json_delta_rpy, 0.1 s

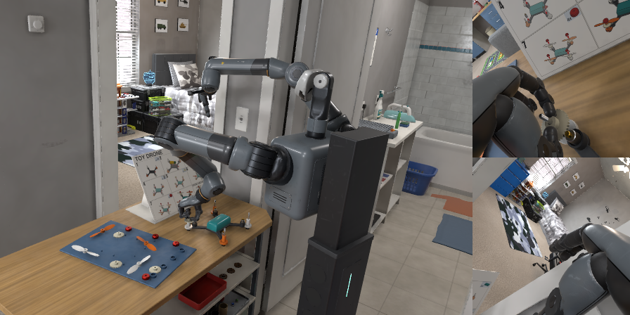R 685 -27 470, 24 -36 -90, 86 -36 37, 96, tips 17 -13 122, 29 106 123, 6 107 125, -18 107 121. L 485 180 48, 2 1 -100, -85 -53 -3, 4, tips 17 -32 107, 25 -58 109, 6 -45 63, -14 -43 56. Base. Camera -689 1024 828, 70 -64 -32, -65 -75 8

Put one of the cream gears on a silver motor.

{"left": {"position": {"x": 0.4, "y": 0.1, "z": 0.5}, "rotation": {"roll": 0.0, "pitch": -0.1, "yaw": 0.3}, "grip": 0.02, "thumb": {"thumb_x": -0.5, "thumb_y": 2.0, "thumb_z": 0.5}, "index": {"index_x": 0.0, "index_y": -2.5, "index_z": 1.0}}}
